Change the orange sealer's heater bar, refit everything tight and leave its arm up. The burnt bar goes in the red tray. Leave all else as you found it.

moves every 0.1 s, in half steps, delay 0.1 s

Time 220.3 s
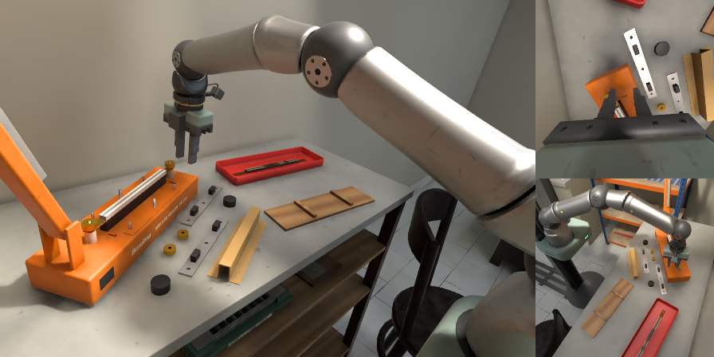C527 R464589435497600502586504449032e527511370

R594550499499454496500
R588550501498456497500
R563544501498464497500
R539532500499476498500
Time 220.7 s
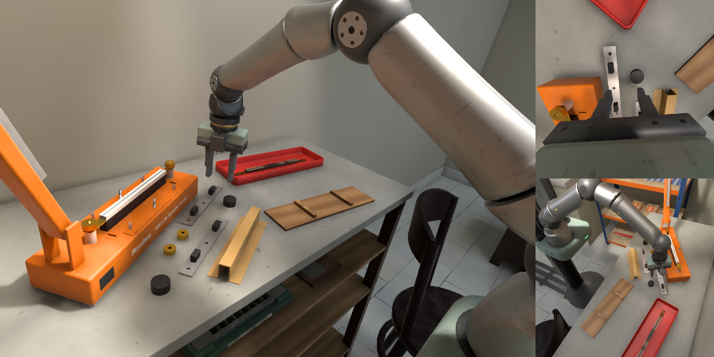C527 R485599435499600501598502482044e535500371

R517518500499488498500
R506506501
R500502500500500500500
hold
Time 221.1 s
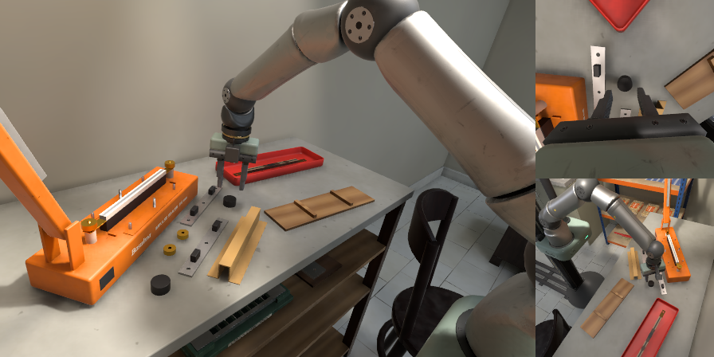C527 R490604435500600500600500494044e537500373

hold
hold
R500514500504500499500
R501528502511500498500
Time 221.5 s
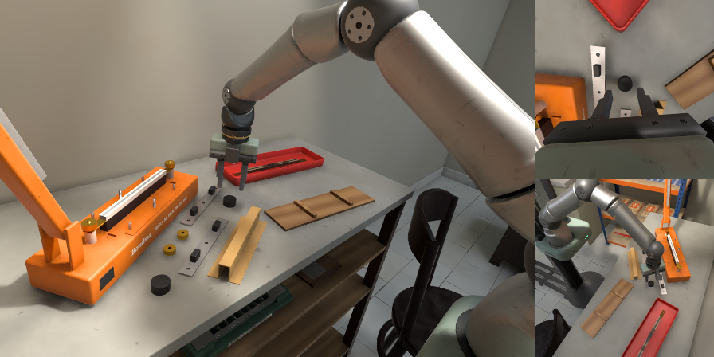C527 R490604435499600501600501494044e537500373

R499538503509500499500
R499538503506500501500
R499534503503500501500
R500524500
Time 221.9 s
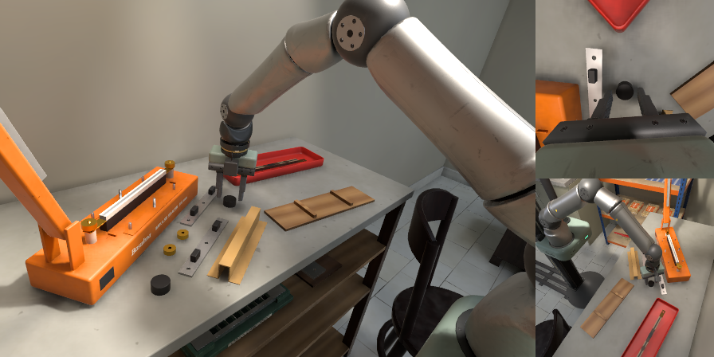C527 R490612436500600506600500494044e535502372

R500514500
hold
hold
R500500500500500500460
R500500500500500500460
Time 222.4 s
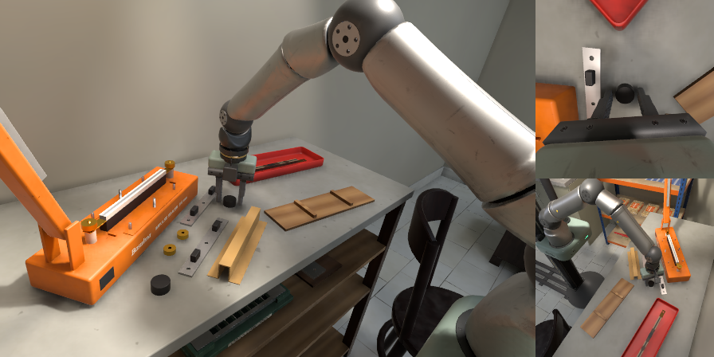C527 R490615436500600506600500494044e534504373

R500500500500500500467
hold
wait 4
R496482501500494500500
R488464501500486500500
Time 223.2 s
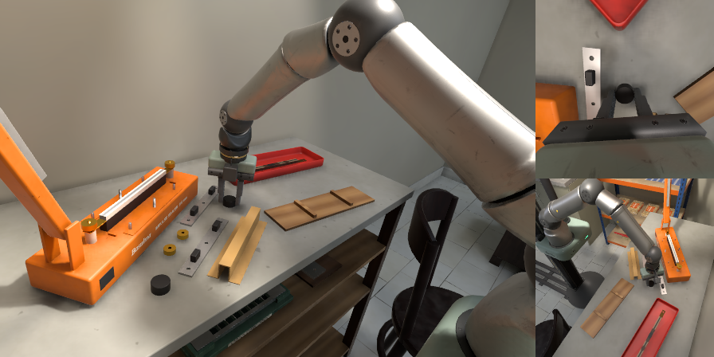C527 R490614436500600506600500495032e534504373

R466448499499472498500
R443440498497460499500
R427436496498452501500
R421436498500450500500
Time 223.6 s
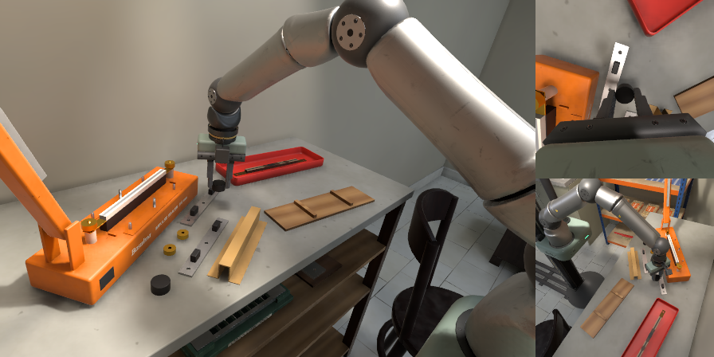C527 R480602436499600505598500519032e534502372

R417436498500448500500
R418440497500448500500
R422450500500448500500
R423464501500448500500
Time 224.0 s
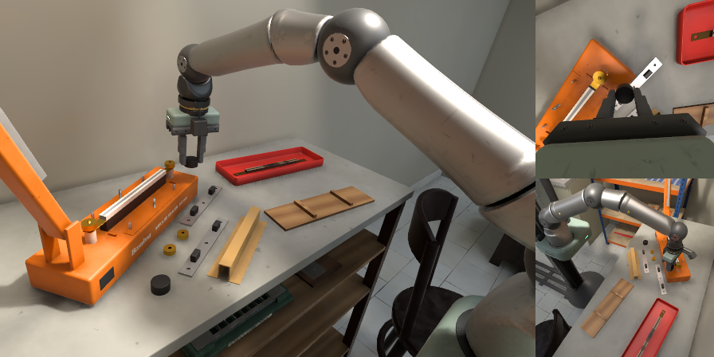C527 R462588435497600504583500556032e531509374

R445490504498456501500
R466512504498468501500
R483514504501484502500
R494506502
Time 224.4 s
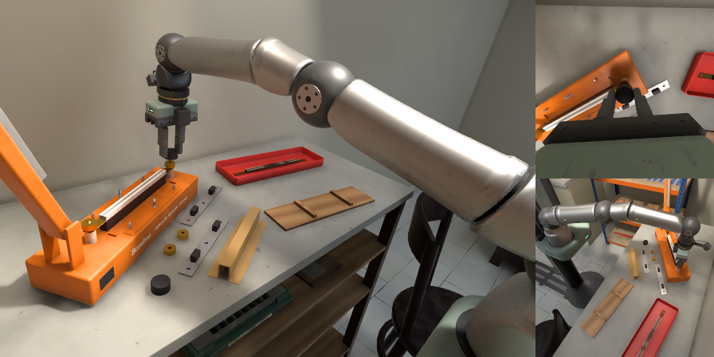C527 R452587436496600503563500578032e525527378

hold
R500500500500500500500
hold
hold
hold
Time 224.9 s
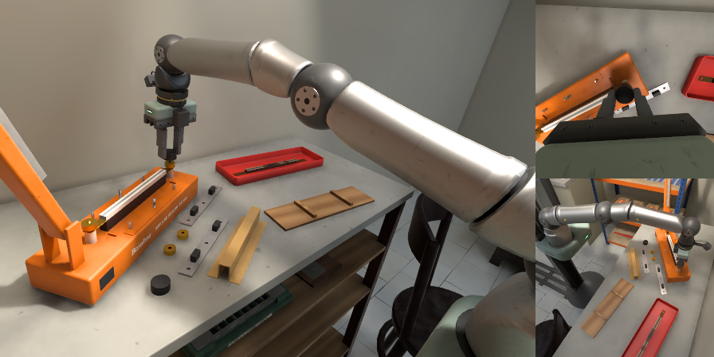C527 R451587436496600503562500578032e525528378

R500502500
R501504502
R501506502
R500508500
R500510500501500502500
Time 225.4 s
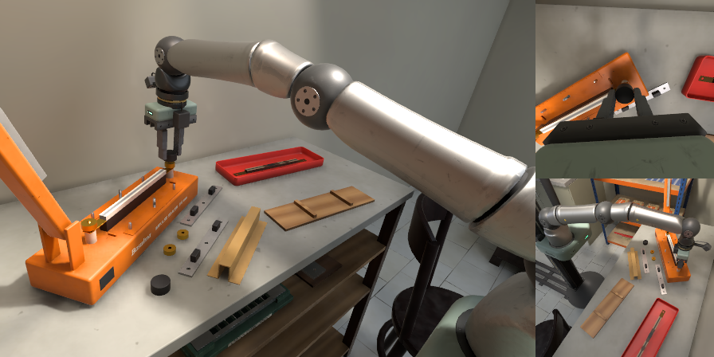C527 R452588436496600503562500578032e525528378

R500512500
R500510500
R500510500
R500510500
